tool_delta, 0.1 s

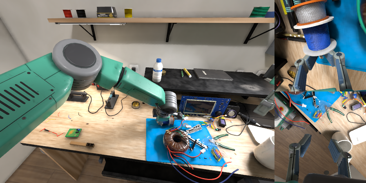R 388 230 229, 0 100 -1, 88 1 47, 40. L 123 491 397, 0 94 35, 2 35 -93, 10. Base. Camera 531, 0 59 81, 100 0 0

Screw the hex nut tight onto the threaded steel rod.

R500500500 L500500500500500500490 B500500500
